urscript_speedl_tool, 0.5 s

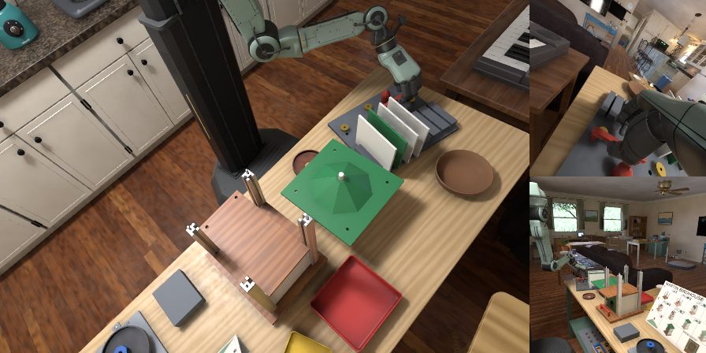R 330 849 799, 13 99 -2, 48 -8 -87, 22, tips 20 36 148, 27 77 150, 5 77 150, -16 78 145. Base. Camera 915, -15 85 51, 98 18 0

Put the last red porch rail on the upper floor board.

speedl(in_tool([-0.002, -0.002, 0.029, 0.00, 0.00, 0.00]), a=5)
rq_move(213)
set_thumb([0.000, 0.006, 0.000])
set_index([0.000, -0.004, 0.000])
set_middle([0.000, -0.005, 0.000])
set_ring([-0.002, -0.006, 0.000])
set_base([0.000, 0.000, 0.000])
